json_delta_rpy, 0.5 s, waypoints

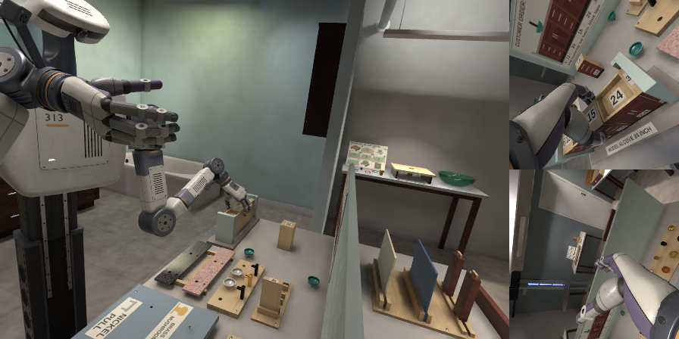R 499 -18 566, 44 89 12, 83 -35 -43, 96, tips 15 -12 123, 21 106 124, 4 106 125, -13 107 122, -28 104 102. L 196 598 111, -9 32 -94, -95 -30 -1, 65, tips 15 -7 124, 24 -87 126, 6 -87 125, -10 -40 66, -21 -39 59. Base. Camera 878 -285 579, -55 80 -24, 80 59 11

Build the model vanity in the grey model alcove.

{"right": {"position": {"x": -0.1, "y": 0.0, "z": 0.1}}, "left": {"position": {"x": 39.7, "y": -40.3, "z": 61.3}, "rotation": {"roll": -3.4, "pitch": -0.9, "yaw": 0.0}, "grip": 0.77, "thumb": {"thumb_x": 0.0, "thumb_y": 4.0, "thumb_z": 0.0}, "index": {"index_x": 0.0, "index_y": -4.0, "index_z": 0.0}, "middle": {"middle_x": 0.0, "middle_y": -5.0, "middle_z": 0.0}, "ring": {"ring_x": 0.0, "ring_y": 0.0, "ring_z": 0.2}, "little": {"little_x": 0.2, "little_y": 0.0, "little_z": 0.0}}}
